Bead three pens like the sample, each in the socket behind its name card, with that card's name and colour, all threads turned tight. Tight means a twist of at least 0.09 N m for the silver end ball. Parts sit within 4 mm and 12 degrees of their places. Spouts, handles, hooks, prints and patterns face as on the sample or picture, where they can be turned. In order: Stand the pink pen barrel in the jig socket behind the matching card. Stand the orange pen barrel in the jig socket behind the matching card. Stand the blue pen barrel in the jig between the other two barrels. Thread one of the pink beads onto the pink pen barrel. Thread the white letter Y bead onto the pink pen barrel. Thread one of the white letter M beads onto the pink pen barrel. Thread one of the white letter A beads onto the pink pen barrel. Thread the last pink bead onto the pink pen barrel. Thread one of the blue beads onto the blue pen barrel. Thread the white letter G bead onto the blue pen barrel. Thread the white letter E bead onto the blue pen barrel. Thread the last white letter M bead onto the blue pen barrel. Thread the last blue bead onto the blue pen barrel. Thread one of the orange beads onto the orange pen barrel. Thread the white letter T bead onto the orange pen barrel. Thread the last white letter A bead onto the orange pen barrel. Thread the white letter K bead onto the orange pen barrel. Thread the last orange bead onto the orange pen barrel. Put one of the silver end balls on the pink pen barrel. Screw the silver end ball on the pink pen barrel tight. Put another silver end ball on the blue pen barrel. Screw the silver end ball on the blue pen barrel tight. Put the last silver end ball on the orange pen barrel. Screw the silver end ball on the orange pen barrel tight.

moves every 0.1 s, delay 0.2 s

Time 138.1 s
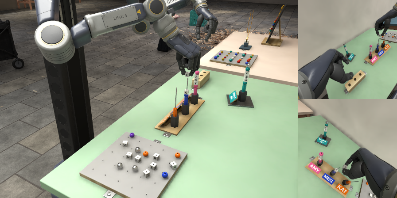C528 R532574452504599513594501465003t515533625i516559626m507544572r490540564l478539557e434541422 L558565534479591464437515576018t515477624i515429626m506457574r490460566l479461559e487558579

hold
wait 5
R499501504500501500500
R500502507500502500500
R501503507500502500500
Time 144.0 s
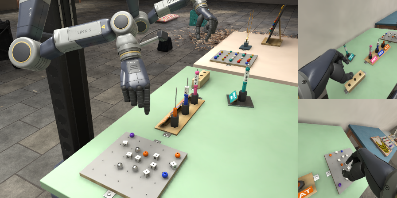C528 R494585404514599501508500400012t515528624i515566625m507544574r490540566l479539560e408555438 L558565533479591464436515576018t515477624i515429626m506457574r490460566l479461559e487558579

R482532478500518500500
R486532484499517500500e505501501
R491528491499514500500
R496520496500509500500
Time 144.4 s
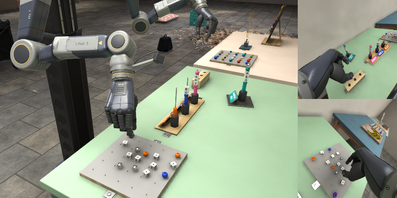C528 R486596394514599498483501401012t515528624i515566625m507544574r490540566l479539560e407556441 L558564533479591464437515576018t515477624i515429626m506457574r490460566l479461559e487558579

R499511500500504500500
R499504500
R499501501
hold
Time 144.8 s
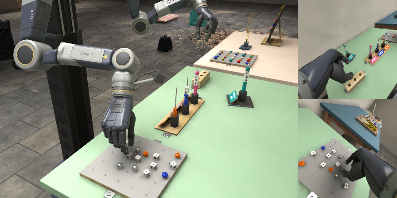C528 R484606391513599496469500405012t515528624i515566625m507544574r490540566l479539560e409556441 L558565533479591464437515576018t515477624i515429626m506457574r490460566l479461559e487558579

hold
hold
R499504500500501500500
R499509500500502500500
R500511501500502500500
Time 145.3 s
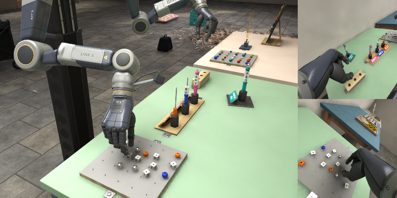C528 R484606391513599496469500405012t515528624i515566625m507544574r490540566l479539560e409557441 L558564533479591464437515576018t515477624i515429626m506457574r490460566l479461559e487558579

R500510501
R499508501
R499505500
hold
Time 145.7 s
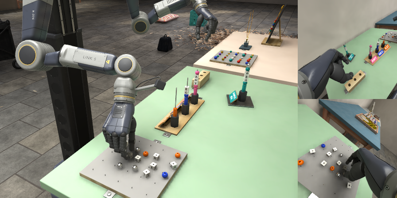C528 R484610392513599496467500406012t515528624i515566625m507544574r490540566l479539560e410557441 L558565533479591464437515576018t515477624i515429626m506457574r490460566l479461559e487558579

hold
hold
Rt500504500i500496500
hold
Rt500504500i500496500
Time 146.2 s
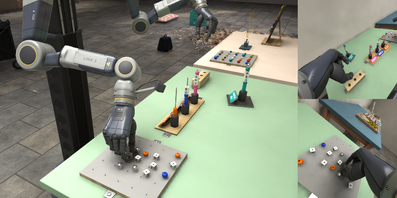C528 R484612391513599496467500406011t515528624i515565625m507544574r490540566l479539560e411557441 L558565533479591464437515576018t515477624i515429626m506457574r490460566l479461559e487558579

Rt500503500i500496500
Rt500503500i500496500
Rt500503500i501496500
Rt500501500i500498500
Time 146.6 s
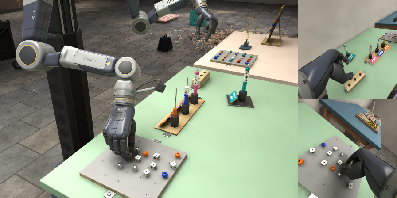C528 R484612391513599495467500406004t515533624i515560625m507544574r490540566l479539560e411557441 L558565533479591464437515576018t515477624i515429626m506457574r490460566l479461559e487558579

Ri500499499m500500499r500500499l500500499
Rm500500498r500500498
Rt500503499i500497499l500500498
Rm500500498
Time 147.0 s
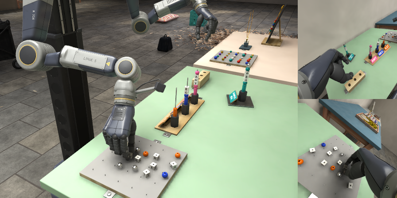C528 R484612391513599495467500406004t515533625i516560625m507544574r490540565l479539559e411557441 L558565533479591464437515576018t515477624i515429626m506457574r490460566l479461559e487558579

hold
hold
R499496500r500501499
R499491500
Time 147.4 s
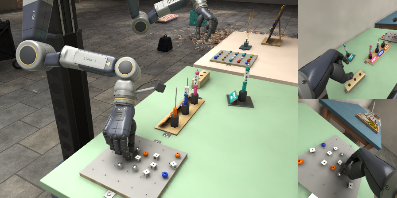C528 R484612391513599496467500406003t515533624i516559625m507544572r490540564l479539558e411557441 L558565533479591464437515576018t515477624i515429626m506457574r490460566l479461559e487558579

R499482500500496500500e495498497
R499473501500491500500e491498498
R502464505500486500500e490498498
R505459509500483500500e491497495
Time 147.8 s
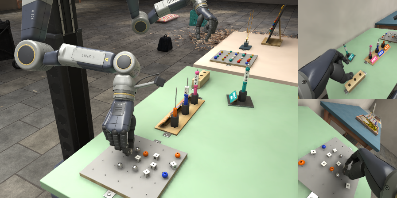C528 R485604392513599496473500404003t515533624i516559625m507544572r490541563l479539557e408556441 L558564533479591464437515576018t515477624i515429626m506457574r490460566l479461559e487558579

R510459514500481500500
R514462519500481500500
R518465523500482500500
R520468526500482500500e507492483
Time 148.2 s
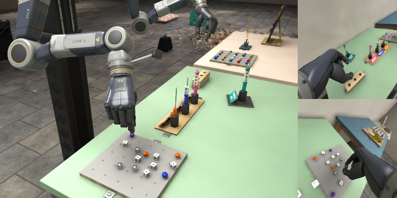C528 R489587397514599500500500400003t515533624i516559625m507544572r490541563l479539557e406555439 L558564533479591464437515576018t515477624i515429626m506457574r490460566l479461559e487558579

R522471528500482500500e510491481
R523474530500482500500e513491482
R524476531501481500500e516491484
R524478531501481500500e518490484
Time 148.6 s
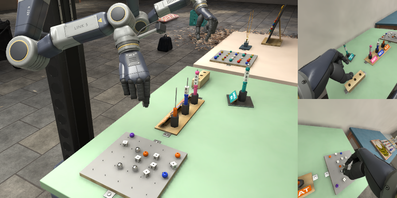C528 R497576408513599503523500403003t515533624i516559625m507544572r490541563l479539557e409552433 L558565533479591464437515576018t515477624i515429626m506457574r490460566l479461559e487558579

R525480532500482500500e521489485
R525481533500482499500e523489486
R526483534500482499500e524488488
R526485534500482500500e526488490
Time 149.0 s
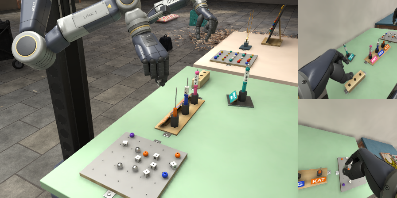C528 R508567422511599506550500413003t515533624i516559625m507544571r490541563l479539557e417548426 L558564533479591464437515576018t515477624i515429626m506457574r490460566l479461559e487558579

R526488535501482500500e527488493
R527491535501482500500e526489495
R527496535500481499500e525490498
R526503534500481499500e522492500
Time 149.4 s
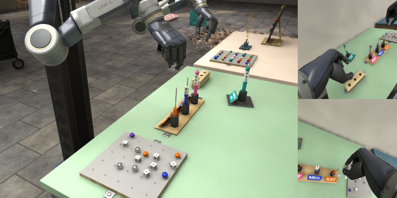C528 R520561437509599510571501430003t515533624i516559625m507544572r490541563l479539557e428543422 L558565533479591464437515576018t515477624i515429626m506457574r490460566l479461559e487558579

R521516528500482499500
R515527520501483499500
R507529511501486500500
R501525503500490500500
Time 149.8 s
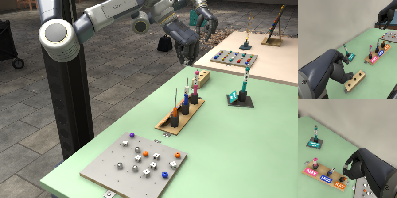C528 R531567452506599512589500455003t515533624i516559625m507544571r490541563l479539557e437540423 L558565534479591464436515576018t515477624i515429626m506457574r490460566l479461559e487558579

R498517499500494499500
R498508499
R499502500500499500500
R499501500
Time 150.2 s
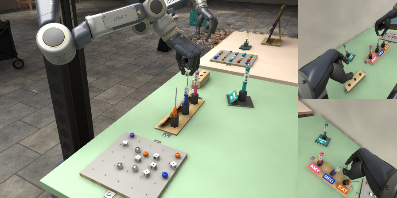C528 R531574453505599513594500465003t515533624i516559625m507544571r490541563l479539557e434543424 L558564533479591464437515576018t515477624i515429626m506457574r490460566l479461559e487558579

hold
hold
hold
R500499504500502499500
R501500508500504499500
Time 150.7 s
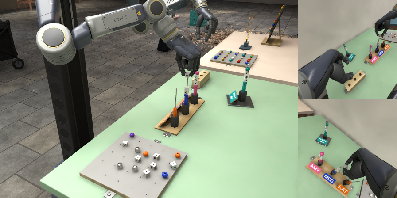C528 R532575453504599513594500465003t515533624i516559625m507544571r490541563l479539557e434543424 L558565533479591464437515576018t515477624i515429626m506457574r490460566l479461559e487558579

R501502508500504500500
R501503506e505498501
R500504503500501500500
R499505501
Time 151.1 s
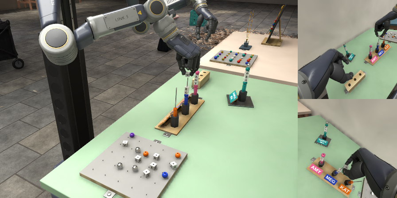C528 R532575455505599513592500461003t515533624i516559625m507544571r490541563l479539557e435543425 L558565533479591464437515576018t515477624i515429626m506457574r490460566l479461559e487558579

R499506500
R499507499
R498510499
R498511500
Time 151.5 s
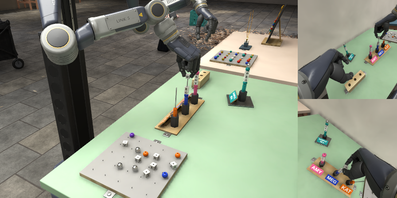C528 R533577456505599513592500460003t515533624i516559625m507544571r490541563l479539557e436543426 L558565533479591464437515576018t515477624i515429626m506457574r490460566l479461559e487558579

R499511500
R499511500
R499509500
R499506500
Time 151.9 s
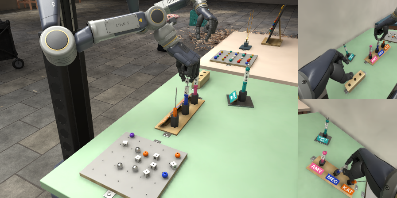C528 R533582456505599512592500461003t515533624i516559625m507544571r490541563l479539557e434545427 L558565534479591464437515576018t515477624i515429626m506457574r490460566l479461559e487558579

hold
hold
hold
Rt501501500i500499500
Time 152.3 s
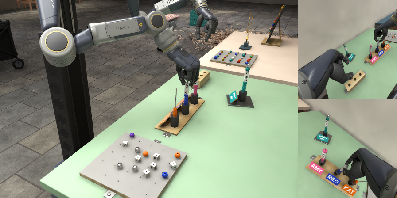C528 R533585456505599512592500460003t515533624i516559625m507544571r490541563l479539557e433546428 L558565533479591464437515576018t515477624i515429626m506457574r490460566l479461559e487558579

Rt500501500i500499500
Rt500498500i500501500
Rt500497500i500503500
Rt500496500i500504500
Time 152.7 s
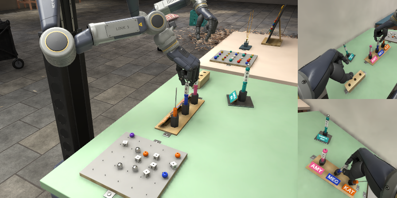C528 R533585456505599512592500460004t515533624i516560626m507544571r490541563l479539557e433546428 L558565534479591464437515576018t515477624i515429626m506457574r490460566l479461559e487558579

Ri499505500
Rt500498500m500500502r500500502l500500501
Rl500500502
Ri500501500
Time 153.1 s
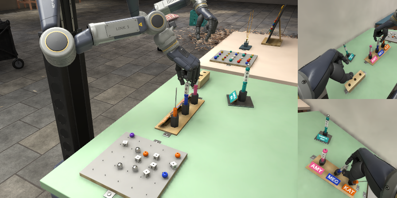C528 R533585456505599512592500460010t515529624i515564626m507544572r490541563l479539557e433546428 L558565534479591464437515576018t515477624i515429626m506457574r490460566l479461559e487558579

Rm499500501r500499501
R498496500
R498489500
R498478497e506492491
R497466493500501500500e507487487
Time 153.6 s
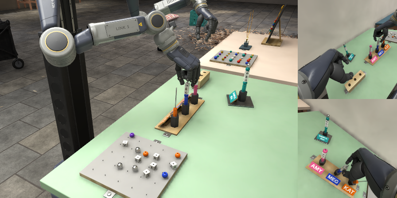C528 R532584456505599513592500460011t515528624i515565626m506544574r490540566l479539559e434546428 L558565534479591464437515576018t515477624i515429626m506457574r490460566l479461559e487558579

R494464482e501488486
R490473469500501500500e491491486
R486486458500502500500e481495487
R484498452e475498490
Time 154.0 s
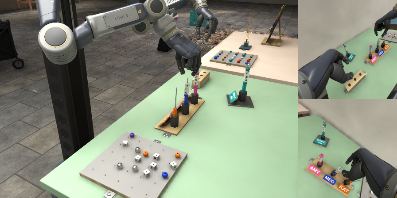C528 R532572452506599512591500460011t515528624i515565626m506544574r490540566l479539559e435542424 L558564534479591464437515576018t515477624i515429626m506457574r490460566l479461559e487558579

R484507451500501500500
R484512451500502500500
R485515452500502500500
R485518453500502500500e481499497
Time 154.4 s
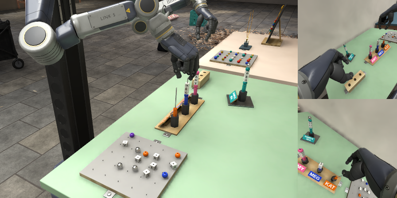C528 R526571432506599512591500458011t515528624i515565626m506544574r490540566l479539559e425541419 L558564533479591464437515576018t515477624i515429626m506457574r490460566l479461559e487558579

R485520454500502500500
R485521454500502500500
R486522455
R486523456500502500500
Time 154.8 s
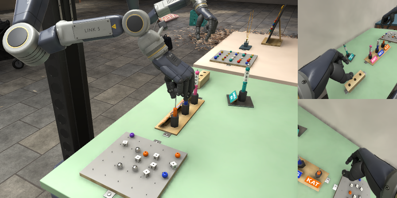C528 R519579409506599512589500455011t515528624i515565626m506544574r490540566l479539559e414541419 L558564533479591464437515576018t515477624i515429626m506457574r490460566l479461559e487558579

R486524456e496495496
R486525457499502500500e499494494
R487526458499502499500
R487528461500502499500
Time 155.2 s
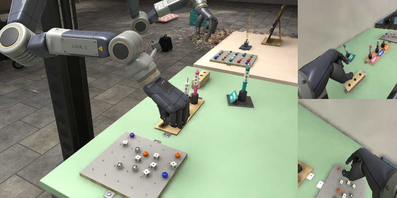C528 R514589392506599513588501453011t515528624i515565626m506544574r490540566l479539559e412541418 L558564533479591464437515576018t515477624i515429626m506457574r490460566l479461559e487558579

R490527470
R494523481499501500500
R496516491499501500500
R498509498
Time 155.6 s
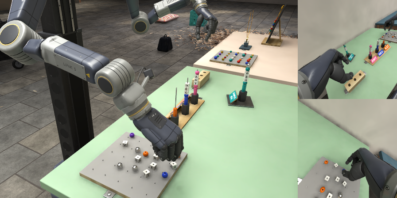C528 R510601375507599513587500451011t515528624i515565626m506544574r490540566l479539559e414539416 L558564533479591464437515576018t515477624i515429626m506457574r490460566l479461559e487558579

R499504501
hold
hold
hold
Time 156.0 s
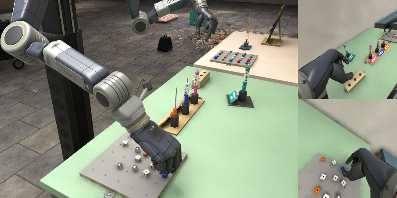C528 R509606372507599512587500450011t515528624i515565626m506544574r490540566l479539559e416540417 L558564533479591464437515576018t515477624i515429626m506457574r490460566l479461559e487558579

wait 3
R500499501
hold
hold
R499499501
hold
R499504501
R499509501
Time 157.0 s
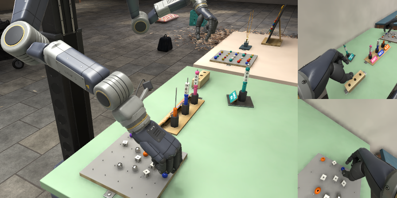C528 R509606372507599512587500450011t515528624i515565626m506544574r490540566l479539559e416540417 L558564533479591464437515576018t515477624i515429626m506457574r490460566l479461559e487558579

R499511501
R499511501
R499508500
R500505500
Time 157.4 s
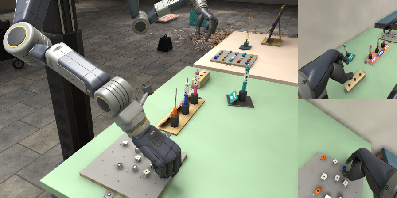C528 R509610373507599512587500450011t515528624i515565626m506544574r490540566l479539559e418541418 L558564533479591464437515576018t515477624i515429626m506457574r490460566l479461559e487558579

hold
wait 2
Rt500505500i500495500
hold
Rt500505500i500494500
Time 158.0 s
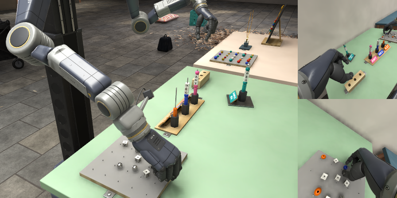C528 R509612372507599512587500450012t515528624i515565626m506544574r490540566l479539559e419541418 L558564533479591464437515576018t515477624i515429626m506457574r490460566l479461559e487558579

Rt500505500i501494500
Rt500501499i500498499
Rt500501499m500499499
R499500501r500501499l500500499
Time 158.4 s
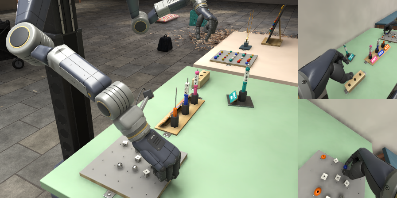C528 R509612372507599512587500450005t515532625i516560626m506544574r490540566l479539559e419541418 L558564533479591464437515576018t515477624i515429626m506457574r490460566l479461559e487558579

hold
Rm500500499
hold
hold
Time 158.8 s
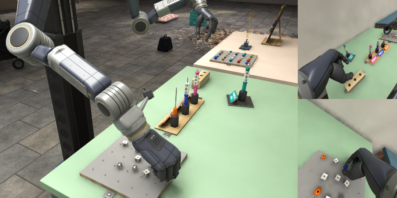C528 R509612372507599512587500450005t515532624i516560625m506544573r490541565l478539558e419541418 L558564533479591464437515576018t515477624i515429626m506457574r490460566l479461559e487558579

R499496501
R499491501
R499483502e494495494
R500475505
R503467513
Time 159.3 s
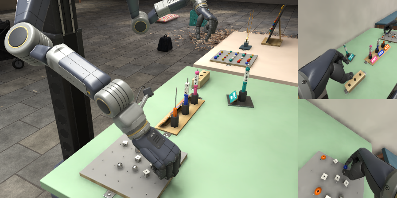C528 R509610373507599512587500450005t515532624i516560625m506544573r490541565l478539558e418541418 L558565533479591464437515576018t515477624i515429626m506457574r490460566l479461559e487558579

R506461522
R508461530
R509464536
R511469540e499499500
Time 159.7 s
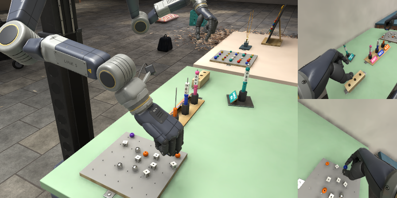C528 R511595379507599512587500450005t515532624i516560625m506544573r490541565l478539558e413540417 L558564533479591464437515576018t515477624i515429626m506457574r490460566l479461559e487558579

R512473543e503499499
R512476544
R512479546
R512482547
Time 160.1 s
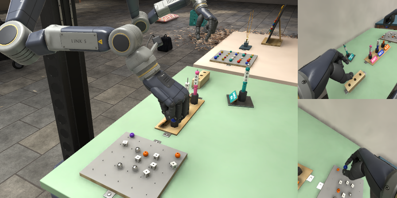C528 R516582397507599512587500450005t515532624i516560625m506544573r490541565l478539558e412540417 L558565533479591464437515576018t515477624i515429626m506457574r490460566l479461559e487558579

R513485547e516501502
R513487548e519500501
R513489549e522501503
R513493549e524502506
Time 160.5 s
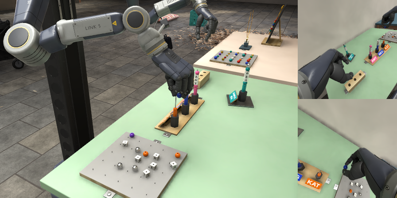C528 R521575417507599512587500450005t515532624i516560625m506544573r490541565l478539558e417542419 L558564533479591464437515576018t515477624i515429626m506457574r490460566l479461559e487558579

R513496549e526501507
R513500548
R512503545
R509504535
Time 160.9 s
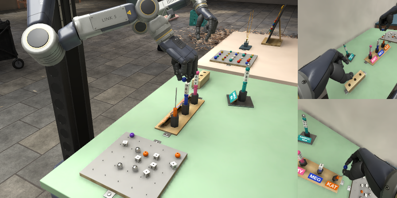C528 R527572438507599512587500450005t515532624i516560625m506544573r490541565l478539558e427542421 L558564533479591464437515576018t515477624i515429626m506457574r490460566l479461559e487558579

R506505523
R503504513
R500502506
hold
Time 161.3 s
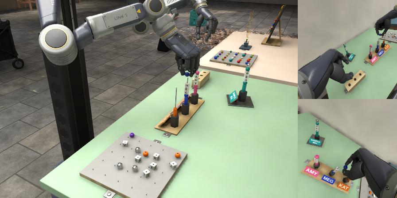C528 R531575452507599512587500450005t515532624i516560625m506544573r490541565l478539558e435544426 L558565534479591464437515576018t515477624i515429626m506457574r490460566l479461559e487558579

hold
R499499500
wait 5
R498500499
hold
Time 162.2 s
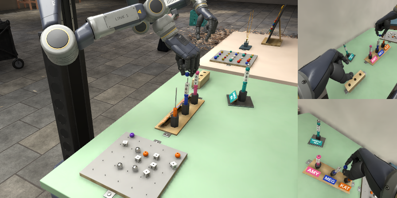C528 R531575453507599512587500450005t515532624i516560625m506544573r490541565l478539558e436544426 L558565534479591464437515576018t515477624i515429626m506457574r490460566l479461559e487558579

hold
hold
R501500504
R502501508e507497500
R502502507
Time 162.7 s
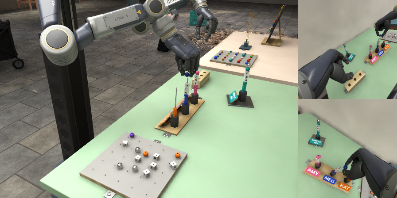C528 R531575452507599512587500450005t515532624i516560625m506544573r490541565l478539558e435544426 L558565533479591464437515576018t515477624i515429626m506457574r490460566l479461559e487558579

R501503504
R500505503
R499505501
R498506500
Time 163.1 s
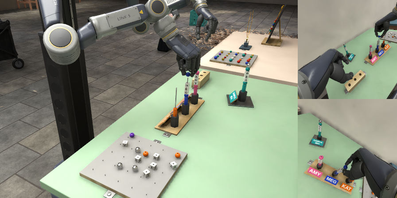C528 R533576455507599512587500450005t515532624i516560625m506544573r490541565l478539558e437544427 L558565534479591464437515576018t515477624i515429626m506457574r490460566l479461559e487558579

R498507499
R499508500
R499508500
R499507500
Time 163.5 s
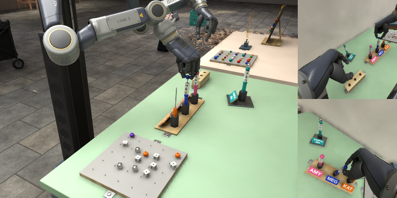C528 R532579455507599512587500450005t515532624i516560625m506544573r490541565l478539558e436544427 L558565534479591464437515576018t515477624i515429626m506457574r490460566l479461559e487558579

R499505500
hold
hold
hold
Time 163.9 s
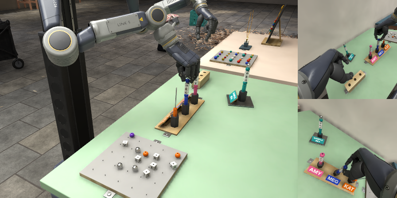C528 R533582455507599512587500450005t515532624i516560625m506544573r490541565l478539558e435546428 L558565534479591464437515576018t515477624i515429626m506457574r490460566l479461559e487558579

R499499500500499500500
R499498500500498500500t501500500i500499500
R499494499t500498500i500502500
R498488499t500497500i500503500
R498479497t500497500i500504500
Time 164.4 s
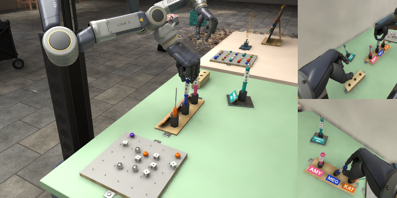C528 R533582455507599512587500452006t515531624i516560625m506544573r490541565l478539558e435545428 L558565534479591464437515576018t515477624i515429626m506457574r490460566l479461559e487558579

R497472492t500498500i499504500e505489489
R494474479m500500501r500500501l500500501e497489485
R491482465e488492486
R489494457m500500501e480497488
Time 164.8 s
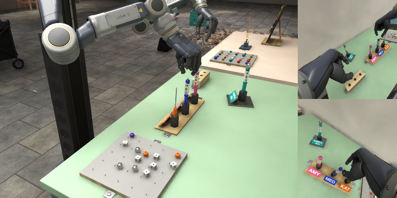C528 R532572453507599512588500452011t515528624i515564625m506544573r490541565l478539558e437543426 L558565534479591464437515576018t515477624i515429626m506457574r490460566l479461559e487558579

R488504453i500501500e477499491
R488511453e476501494
R489515454500501500500e478501496
R489519455l501500500e481501498
